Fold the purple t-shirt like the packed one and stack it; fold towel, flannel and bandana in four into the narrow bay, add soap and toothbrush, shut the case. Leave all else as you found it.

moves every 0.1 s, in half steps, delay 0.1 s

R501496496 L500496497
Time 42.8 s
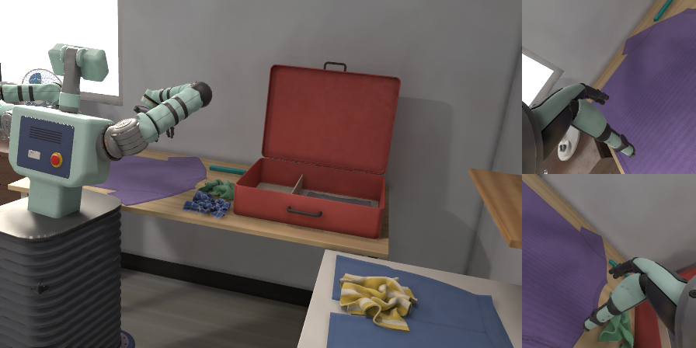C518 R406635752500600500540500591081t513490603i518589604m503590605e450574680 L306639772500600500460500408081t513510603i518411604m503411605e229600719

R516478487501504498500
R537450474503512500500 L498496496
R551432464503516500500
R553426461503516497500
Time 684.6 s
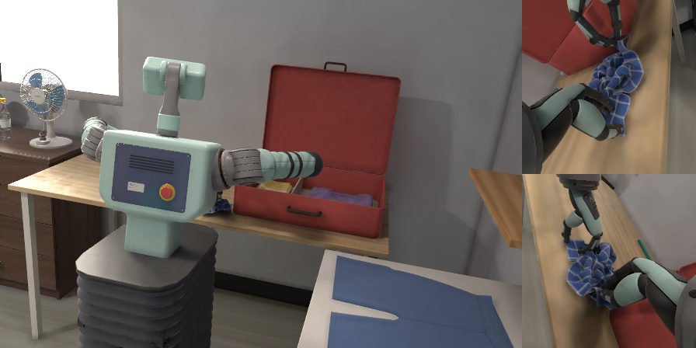C518 R472674684500600500469500595000t512536602i515548604m504548604e550619640 L442688693500600500418500442026t513480604i518441605m504441605e354615688

L500498497
L500500497
hold
hold
Lm500500501
L498500499
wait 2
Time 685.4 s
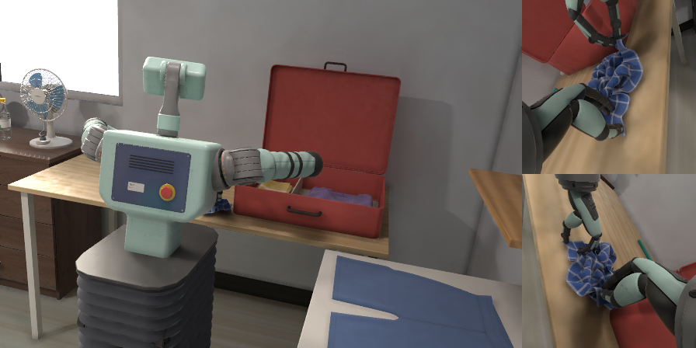C518 R472674684500600500469500595000t512536602i515548604m504548604e550619640 L441688693500600500418500442026t513480604i518442605m504441605e354616688

L501502498m499500500
hold
Li500499500
L498500499
Lm500499501
hold
hold
L498502499
hold
Lm501498501
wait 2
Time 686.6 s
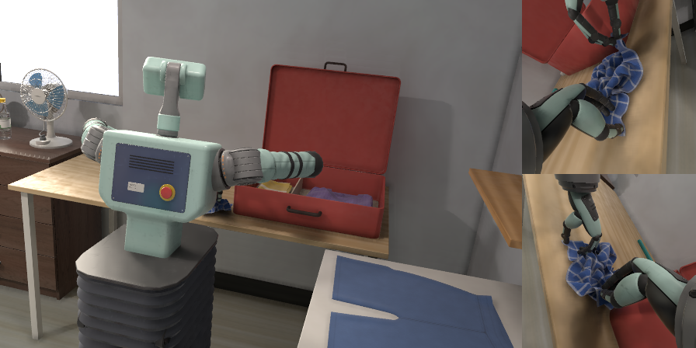C518 R472674684500600500469500595000t512536602i515548604m504548604e550619640 L442688693500600501418500442026t513480604i518441605m504442605e354616688

hold
L500500497
hold
Lm499498501
hold
Lt500498500i500501500m500500501
L500502500t501489498i500508498m500503499
L502500501t502479494i500514496m500507498
L503500500t503474490i499518494m500510497
L503500500t502480491
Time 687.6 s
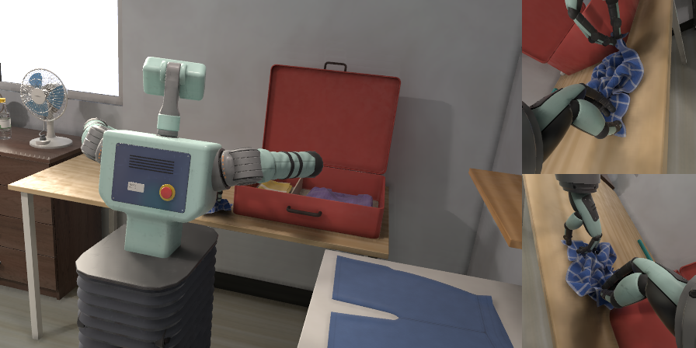C518 R472674684500600500469500595000t512536602i515548604m504548604e550619640 L442688694500600500418500442012t513471602i518448603m503444604e354616688

L503500500t501488495i500509497m500507498
L503498500t499515506i501493503m500496503
Lt500512506i500494503m500495503
L503498500t500502502i499500501m500499502
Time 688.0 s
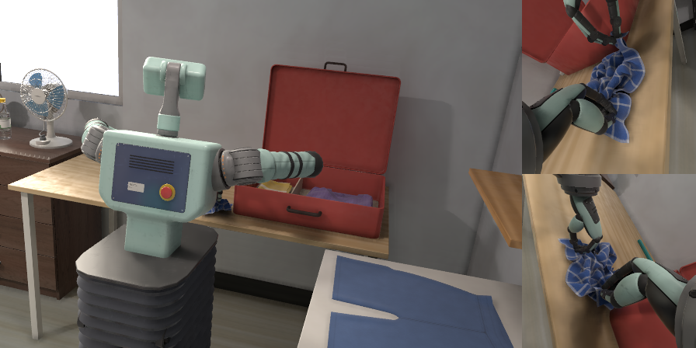C518 R472674684500600500469500595000t512536602i515548604m504548604e550619640 L443689694500600500418500442000t513461600i518453603m503452602e355616688

Lt500503502i500500501m500500502
L502502501t500494498i500502499m500500501
L502504501t502484494i500509497m500504499
L503504500t503475487i499515493m500506497
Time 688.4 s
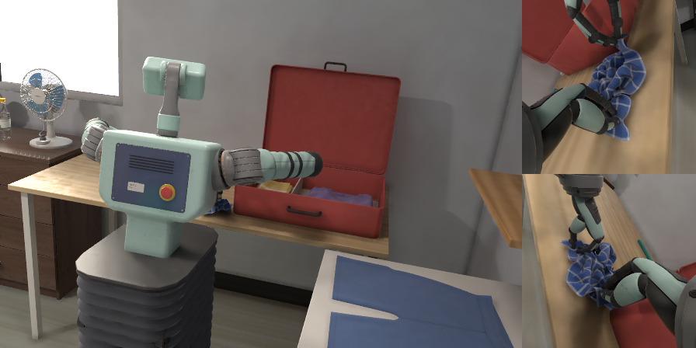C518 R472674684500600500469500595000t512536602i515548604m504548604e550619640 L443688694500600500418500442003t513467603i517452604m503452604e355616689

L503502500t503479489
Lm500504498
L500500500t504484491
L498498499t502506504i503498502m500499503
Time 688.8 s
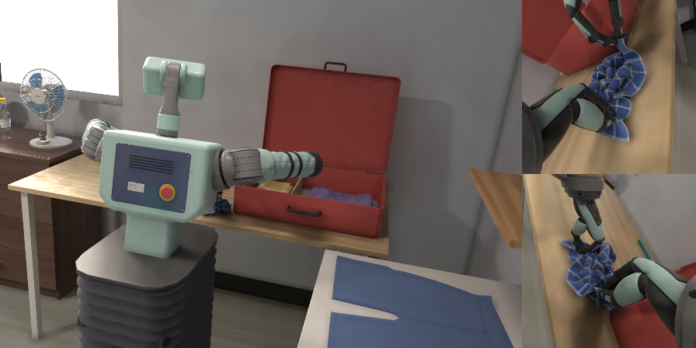C518 R472674684500600500469500595000t512536602i515548604m504548604e550619640 L444689695500600500418500442000t511459600i515454603m503455602e356616689

Lt502505504i503499502m500500503
L500498497t501503503m500501502
Lt500499501i501503501m500503501
Lt500497501i501504501m500504501
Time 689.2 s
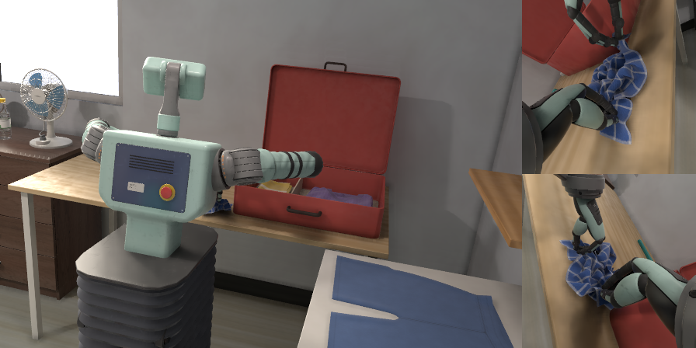C518 R472674684500600500469500595000t512536602i515548604m504548604e550619640 L444688695500600500418500442000t512463604i517453605m503456605e356616689

L497502497t501496500i500505500
L488502498i500507498m500504500
L479502501t501490497i499509497m501504499
L476502501t502479492i498515494m501507497
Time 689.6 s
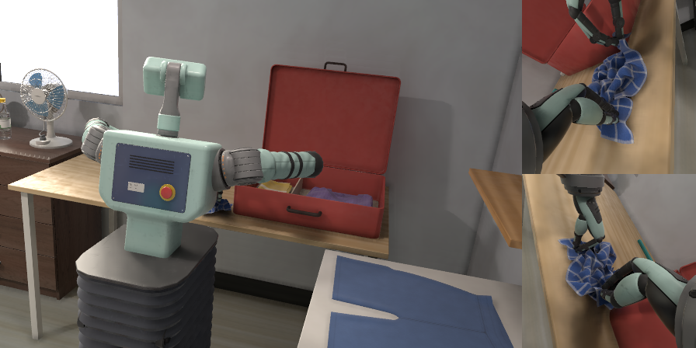C518 R472674684500600500469500595000t512536602i515548604m504548604e550619640 L443688695500600500418500442000t513463605i518456606m503460605e355616689

L476502501t504469484i497521489m501509494
L475500502t505469483i496522488m501509494
L476500501i495519490
L476500501t505473485
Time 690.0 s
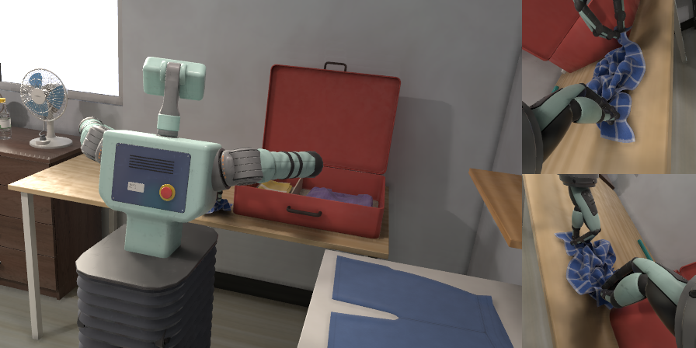C518 R472674684500600500469500595000t512536602i515548604m504548604e550619640 L438688696500600500418500442000t512457603i518461604m503461605e351615687

L476500501m501510495
Li497519489
hold
hold
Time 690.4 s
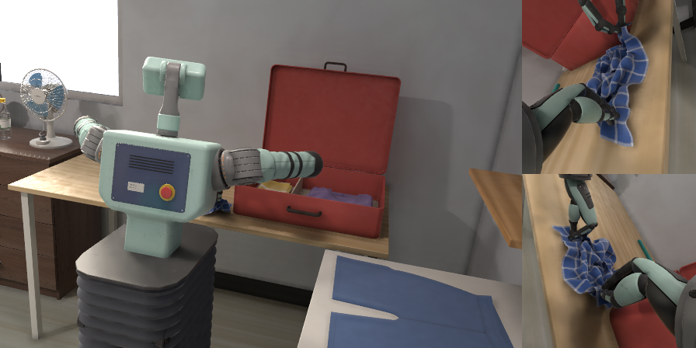C518 R472674684500600500469500595000t512536602i515548604m504548604e550619640 L434688696500600500418500442000t512456603i518460605m504463604e347614685

hold
L497486497503500497500
L495474496505500494500t506476486i497518490m500505497
L495480496504500495500t504484492i498512494m500500499
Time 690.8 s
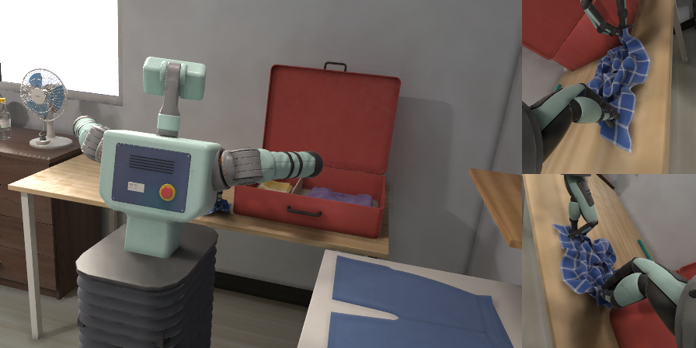C518 R472674684500600500469500595000t512536602i515548604m504548604e550619640 L434687696502600501418502442000t511455603i518461604m504467602e346614685

L495490493501502496500t503497498i499504498m500495502
L497494495501502496500t502509501i500493501m499490503
L497496495503502497500t501509502i500496501m499491504
L497496495503502497500t501514503i500493501m499489504
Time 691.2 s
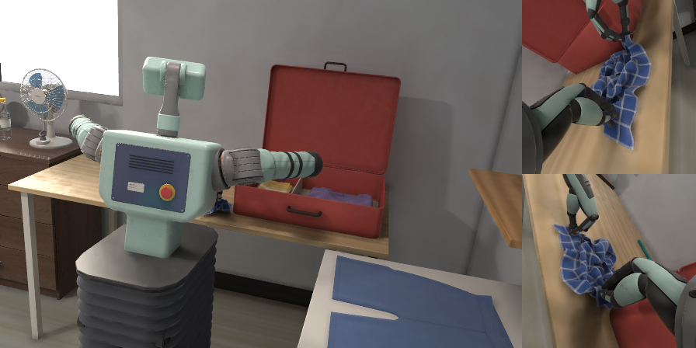C518 R472674684500600500469500595000t512536602i515548604m504548604e550619640 L433685695505600503418506443000t511455602i518458605m504466600e343613683

L497496495503502497500t501511503i500497501
L497494495503502497500t501517502i501491501m498483505
L497494495t500513503i501495502m498489506
L497496495503502497500t500519503i501490502m498486506
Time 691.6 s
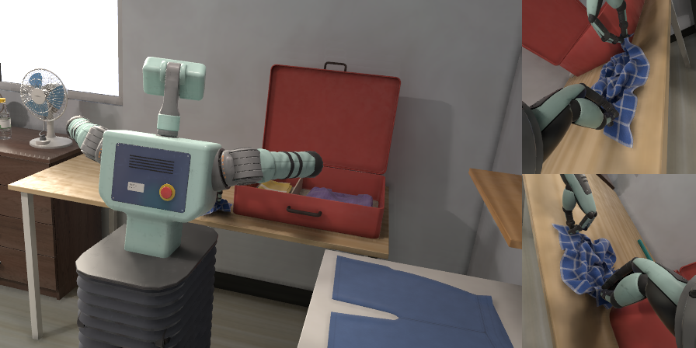C518 R472674684500600500469500595000t512536602i515548604m504548604e550619640 L432684695507600505417509444000t512456600i519457604m504465598e341614682

L497496495t499523503i501487501m497479507
Lt498520501i500487500m499482503
Lt499511500i499490500m500487501
Lt500505501i499495500
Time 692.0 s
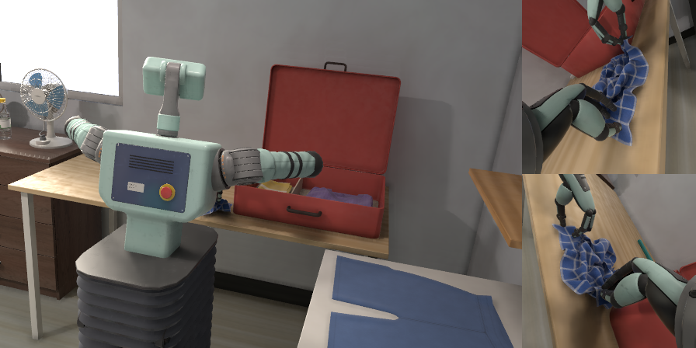C518 R472674684500600500469500595000t512536602i515548604m504548604e550619640 L432684694508599505417510445024t511479603i520442606m502444605e340614681

Lm501497500
L500498497
L498502496500504500500m501500500
L497506497500508500500t501499500i499501499
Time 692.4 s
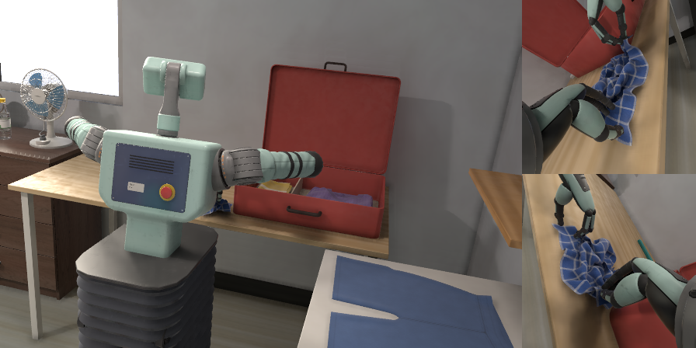C518 R472674684500600500469500595000t512536602i515548604m504548604e550619640 L432684694508599505417510446030t511482604i519439606m503440605e340614681

L496508499500510500500
L497508500500510500500
L498508499500508500500
L497508497500508503500
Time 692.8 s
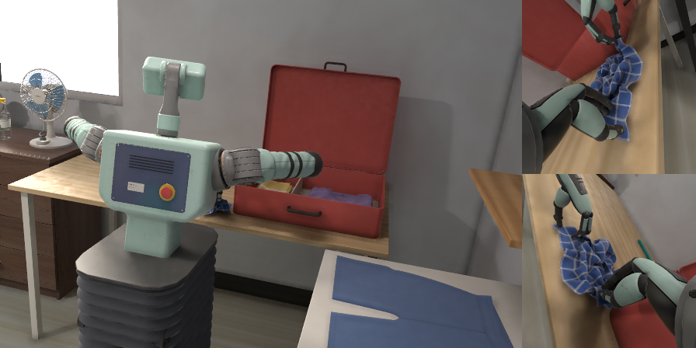C518 R472674684500600500469500595000t512536602i515548604m504548604e550619640 L431687694509599505413510452029t512481604i518440605m503440606e339614681

hold
L500500497
hold
hold
Lt501501501
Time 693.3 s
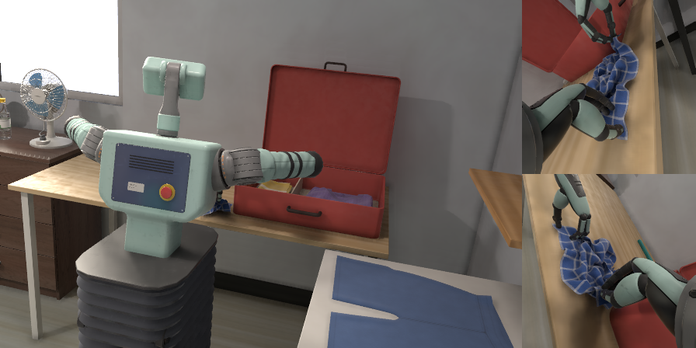C518 R472674684500600500469500595000t512536602i515548604m504548604e550619640 L430688694508600504412509454029t512481604i518440605m503440606e340614681

hold
L501500498
L501502498
hold
Lt502501500
hold
L498500499
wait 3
L501502498
Lt502502501
L500500497
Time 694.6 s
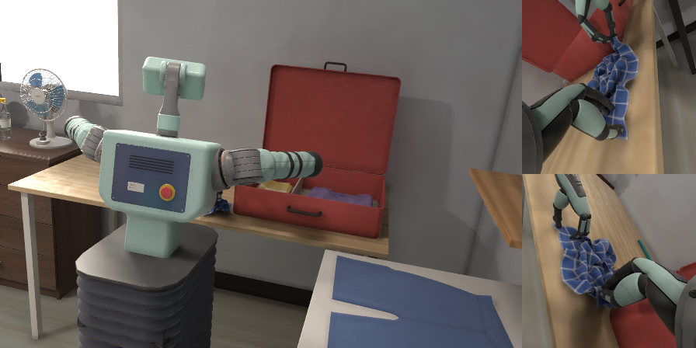C518 R472674684500600500469500595000t512536602i515548604m504548604e550619640 L430688694507600504412509454029t512481604i518440605m503440606e340614681

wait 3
Lt502502500
hold
L501502498
hold
hold
L500502497499500502500
L501500498496500505500
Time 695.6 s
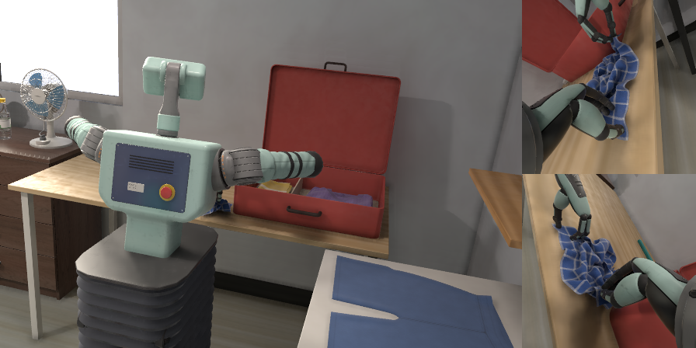C518 R472674684500600500469500595000t512536602i515548604m504548604e550619640 L431688694507600504411508454029t513482604i518440605m503440606e340614681

L501500498495500506500
L501502498496500505500
hold
L500502497499500502500
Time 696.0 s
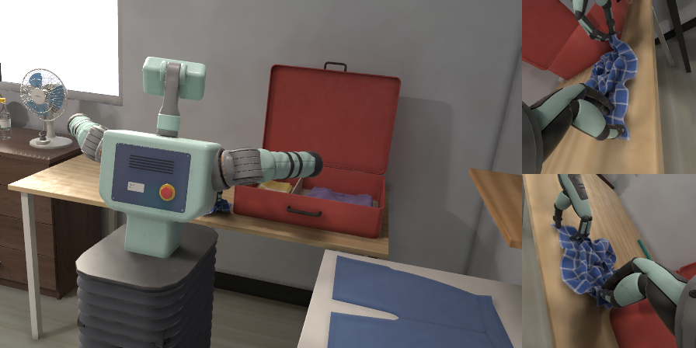C518 R472674684500600500469500595000t512536602i515548604m504548604e550619640 L431688694504600501411504454030t513482605i518440605m503440605e342612683

hold
Lt501501500
hold
hold
L500502497t500501500
Lm501500499
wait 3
Lt500497500i500502500
Lt501488498i500507499m499503500
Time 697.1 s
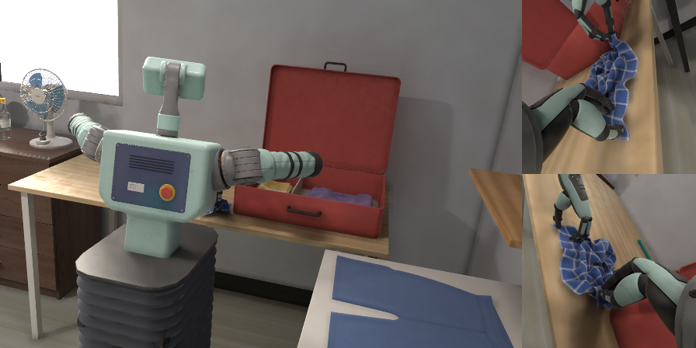C518 R472674684500600500469500595000t512536602i515548604m504548604e550619640 L431688694503600501411503454029t513482604i518440605m504440604e343611683

L501502498t502479495i500513497m500506499
Lt502477493i499514496m500508498
L500502500t501488496i500508498m500506499
Lt499500500i500501500m500503500
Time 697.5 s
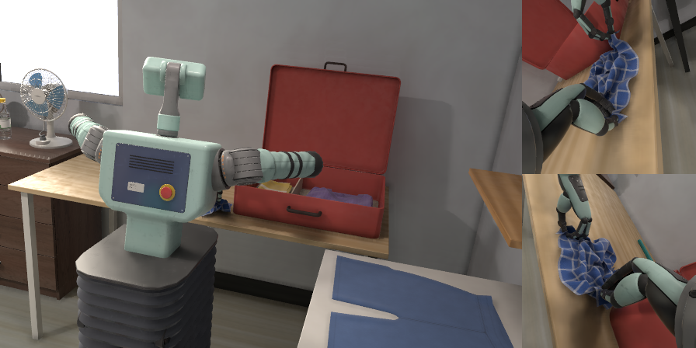C518 R472674684500600500469500595000t512536602i515548604m504548604e550619640 L431689694503600501411503454002t514464600i517452603m504446603e343612683

Lt499504502i500500501m500500501
L500502497t499506502i500499501
Lt499506502i500498501m500500501
Lt500505502
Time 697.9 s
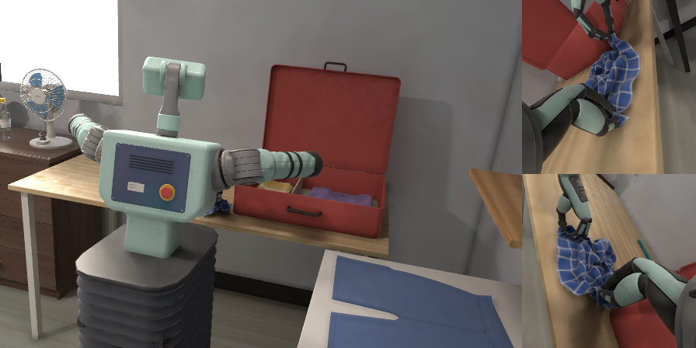C518 R472674684500600500469500595000t512536602i515548604m504548604e550619640 L431689694503600501411503454005t513467602i517452604m504448603e343612683

Lt500504502i500497501m500499502
L498504499t500505502i500497501m500498502
Lt500508502i500495501m500496501
L498504499t499510502i500494501m500495501
Lt499510502i500494501m500495502
Lt499511502i500495501m500495502
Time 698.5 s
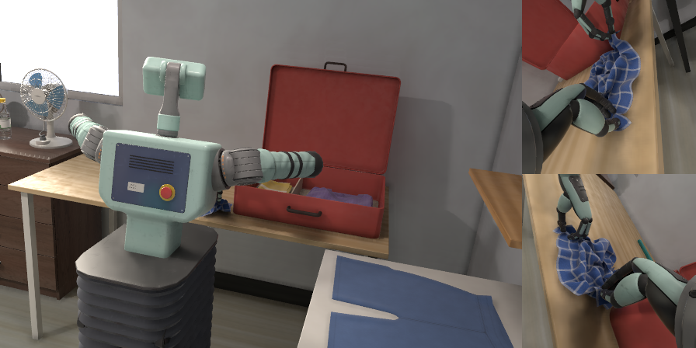C518 R472674684500600500469500595000t512536602i515548604m504548604e550619640 L431688694503600501411503454011t513470603i517447605m504447604e343612683

L498504499i500497501m499497502
Lt499509502m499496502
L500504500t500505501i500501500m500499501
Lt500497500i500504499m501500500
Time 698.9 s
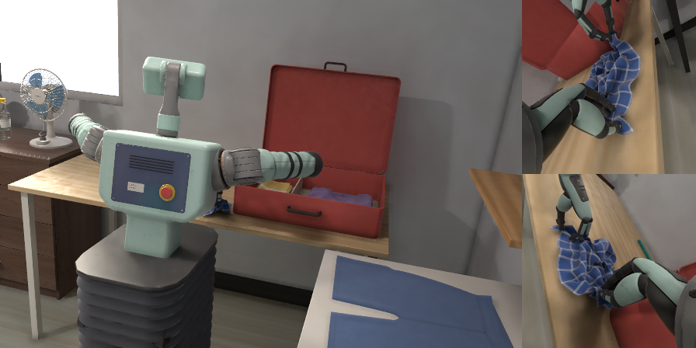C518 R472674684500600500469500595000t512536602i515548604m504548604e550619640 L431688694503600501411503454019t513475604i517443606m503445605e343612683

L500504500t501491498i500508498m500502499
L501502498t501486496i500510497m500504499
Lt501486496i500509497m500504499
Lt502486495i500509497m500505499
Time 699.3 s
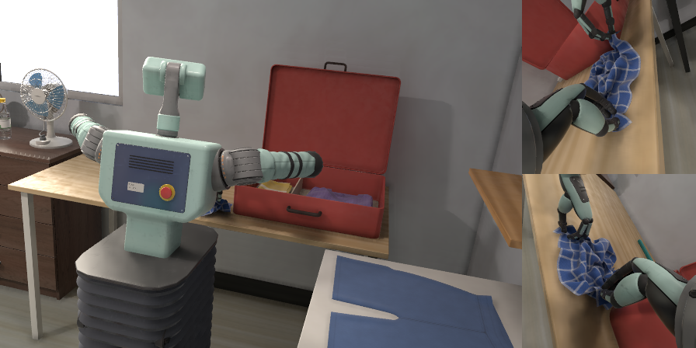C518 R472674684500600500469500595000t512536602i515548604m504548604e550619640 L431689694503600501411503454004t513466602i517452603m504448604e343612683

L501500498t502488495i500508497m500505499
Lt501488495i499509497
L501500498t501490496i499508497
L501502498t501493497i499507498
Lt500497499i500505499m500499501
